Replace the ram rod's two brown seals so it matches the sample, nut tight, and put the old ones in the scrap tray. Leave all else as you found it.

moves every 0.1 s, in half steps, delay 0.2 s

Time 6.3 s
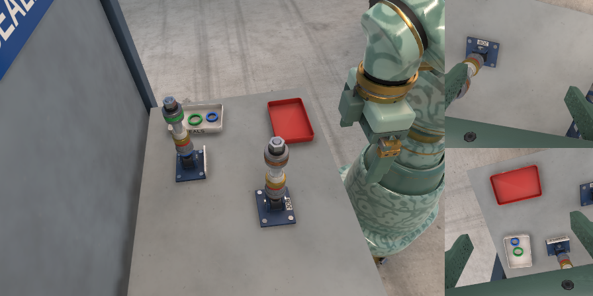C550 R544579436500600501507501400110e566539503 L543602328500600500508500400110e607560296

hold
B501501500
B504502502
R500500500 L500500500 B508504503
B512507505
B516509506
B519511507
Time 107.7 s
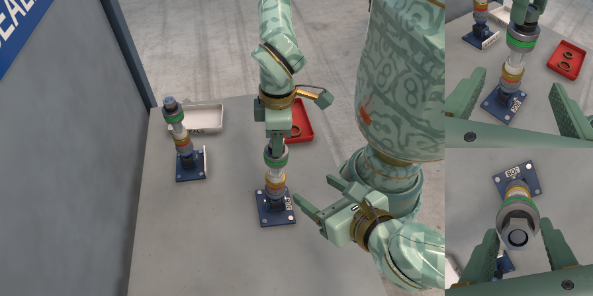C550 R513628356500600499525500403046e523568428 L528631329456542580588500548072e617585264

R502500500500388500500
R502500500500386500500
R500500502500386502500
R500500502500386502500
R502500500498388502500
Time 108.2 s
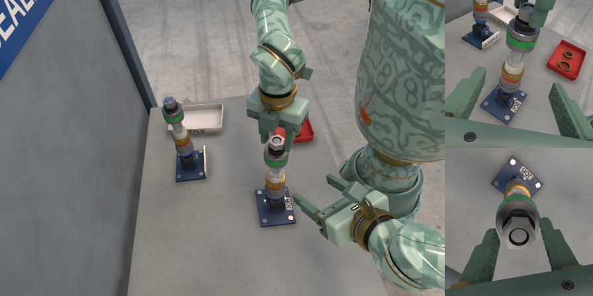C550 R513629356500600500594500467046e521578428 L528631329456542580588500548072e617585264

R502500500498388502500
R500500502500386502500
R500500500500388502500
R502500500500386502500
R502500500500386502500
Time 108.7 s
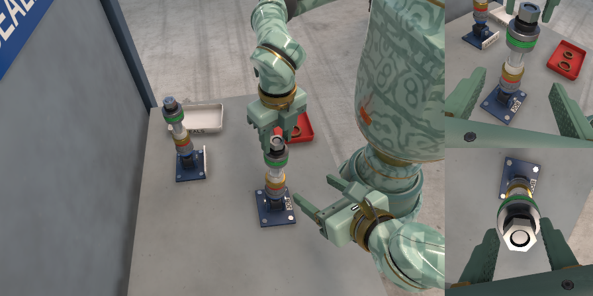C550 R513629356500600500573500569046e521587427 L528631329456542580588500548072e617585264

R500500502500386502500
R500500502498388500500e500516496
R502500500498386500500e500510498
R500498500500388502500e500502498
R502498500498388502500e498494500
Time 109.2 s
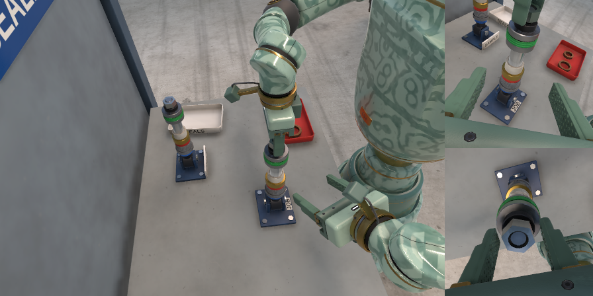C550 R513629356500600500473500596046e522593426 L528631329456542580588500548072e617585264

R502500500498388502500e498496502
R500500502500412502460
R500500500500458500460
R500498500500490500468
hold
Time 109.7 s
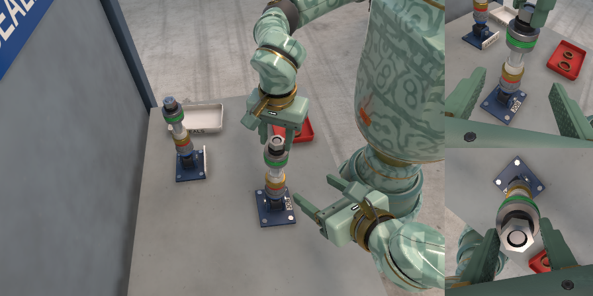C550 R513629356500600500407500536030e523593425 L528631329456542580588500548072e617585264

R498498502500526500500
R498498502500572500500
R498498502500606498500
R498498500500616498500
R498498500500616498500
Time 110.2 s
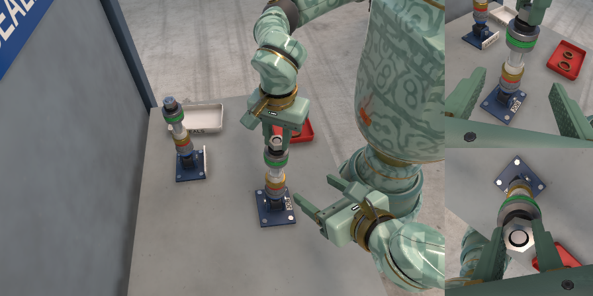C550 R513629356500600500424500565029e522589427 L528631329456542580588500548072e617585264

R498498500500616498500
R500498500500616498500
R500498500500618498500
R500498500502618498500
R500498500502614498500
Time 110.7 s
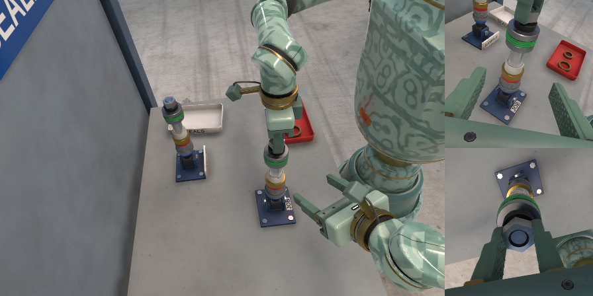C550 R513629356499600500522500598029e521579428 L528631329456542580588500548072e617585264

R500498500500614498500
R500498500500616498500
R500498500500614496500
R500498500500614496500
R500498498500614496500
